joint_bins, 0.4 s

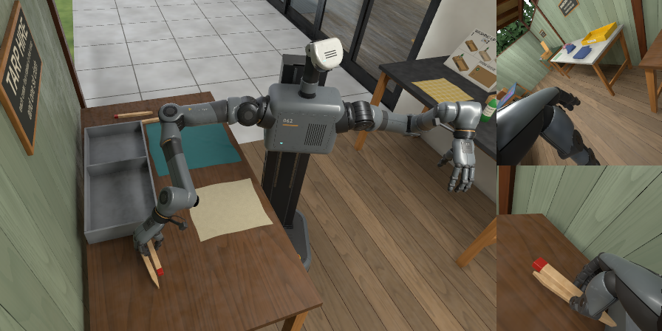R joints 17 87 -33 106 45 -71 92, 543 -527 91, 0 1 -100, 54 -84 -1, 13, tips 17 29 123, 25 59 124, 6 58 124, -14 57 120. L joints -29 64 70 133 90 -97 14, 340 481 336, 0 0 -100, -100 0 0, 96, tips 17 13 122, 29 -106 123, 6 -107 125, -18 -107 121. Torso joints 624. Base. Camera 1188 -251 1129, -73 3 -69, -2 100 7

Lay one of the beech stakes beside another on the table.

119 113 117 129 102 134 141 0 128 128 128 128 128 128 128 128 128 128 128 128 128 128 128 128 128 128 128 255 128 128 128 128 128 128 128 128 128 128 128 128 128 128 128 128
